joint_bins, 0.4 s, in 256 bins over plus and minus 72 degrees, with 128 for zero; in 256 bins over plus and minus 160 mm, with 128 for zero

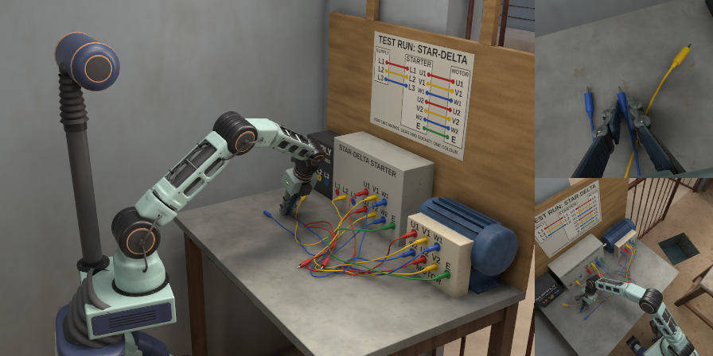R joints -5 47 22 75 16 57 -91, 565 327 24, -11 48 -87, 97 23 0, 12. Torso joints 213. Base. Camera -121 -1508 949, 29 87 -38, 95 -32 -1

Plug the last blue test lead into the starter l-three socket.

127 121 126 127 128 131 138 0 128 128 128 128
